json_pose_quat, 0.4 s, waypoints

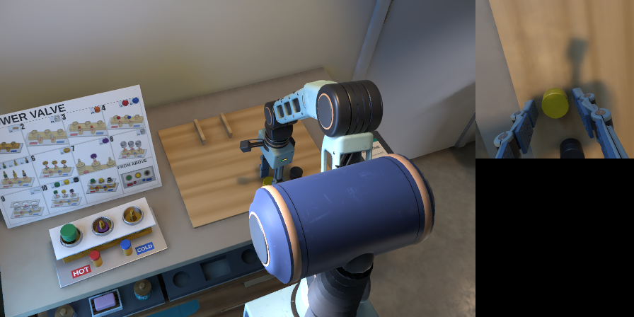R 431 -60 43, 0 0 -100, 100 3 0, 54. Base. Camera -262 390 1193, 55 -27 -79, -39 -92 5
{"arm": {"position": [0.431, -0.060, 0.043], "rotation": [0.001, 0.695, 0.719, -0.001], "gripper": 0.054}, "base": [0.000, 0.000, 0.000]}

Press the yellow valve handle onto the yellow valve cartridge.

{"arm": {"rotation": [0.001, 0.692, 0.722, -0.001], "gripper": 0.027}}
